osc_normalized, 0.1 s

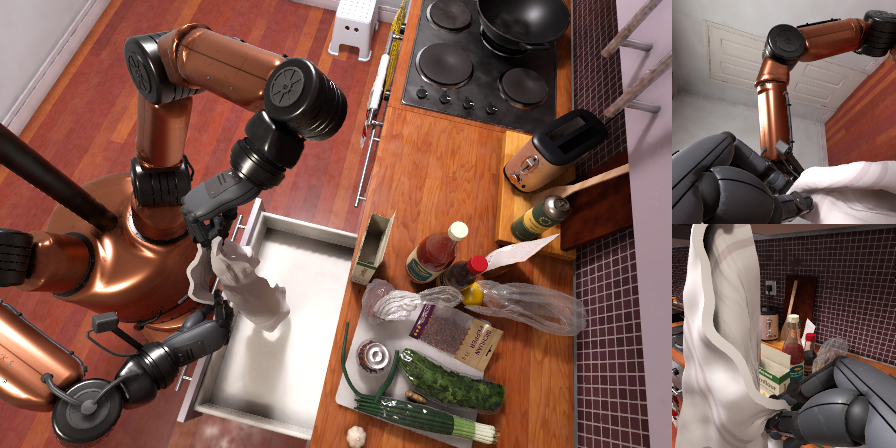R 373 184 1219, -64 41 -65, 49 87 7, 0, tips 13 40 104, 23 41 105, 4 39 106, -11 38 102. L 346 231 1370, 35 -33 -88, 20 94 -27, 0, tips 17 -33 105, 14 -46 106, 5 -38 53, -9 -36 47. Camera 549 261 1833, -29 24 -93, 52 85 6

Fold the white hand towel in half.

[0.031, -0.003, 0.023, -0.007, -0.037, -0.018, 1.00, 0.000, 0.000, 0.000, 0.000, 0.000, 0.000, 0.000, 0.000, 0.000, 0.000, 0.000, 0.000, 0.005, 0.012, 0.001, -0.018, 0.025, 0.109, 1.00, 0.000, 0.000, 0.000, 0.000, 0.000, 0.000, 0.000, 0.000, 0.000, 0.000, 0.000, 0.000]
